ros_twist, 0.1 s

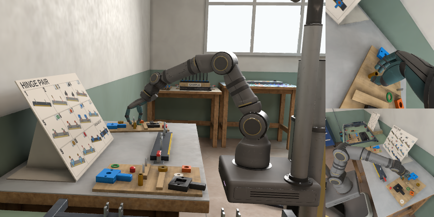R 553 -172 40, 0 0 -100, 100 0 0, 19, tips 13 24 105, 20 56 105, 5 56 105. Base. Camera 336 1143 327, 7 -98 -17, -100 -7 2

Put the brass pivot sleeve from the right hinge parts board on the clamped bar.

twist: {linear: {x: 0.002, y: 0.002, z: -0.004}, angular: {x: 0.00, y: 0.00, z: 0.00}}
gripper: {position: 0.010}
thumb: {thumb_x: 0.000, thumb_y: 0.020, thumb_z: 0.000}
index: {index_x: 0.000, index_y: -0.016, index_z: 0.000}
middle: {middle_x: 0.000, middle_y: -0.016, middle_z: 0.000}
cmd_vel: {linear: {x: 0.000, y: 0.000}, angular: {z: 0.00}}
